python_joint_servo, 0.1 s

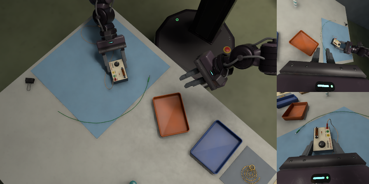R joints 44 53 -78 85 -15 7 -126, 573 -154 21, 50 62 -60, 78 -63 0, 60. L joints 29 41 -23 112 -72 -27 -71, 535 116 204, 47 -50 -73, -26 -87 42, 20. Torso joints 737. Camera 882 152 1060, -25 -16 -95, -57 82 1
right.servo_j([0.769, 0.921, -1.363, 1.475, -0.264, 0.114, -2.194])
right.gripper.move(0.060)
left.servo_j([0.507, 0.723, -0.401, 1.950, -1.257, -0.473, -1.234])
left.gripper.move(0.020)
torso.move(0.737)

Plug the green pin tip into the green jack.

right.servo_j([0.787, 0.954, -1.350, 1.528, -0.292, 0.096, -2.173])
right.gripper.move(0.050)
left.servo_j([0.525, 0.709, -0.420, 1.934, -1.271, -0.486, -1.212])
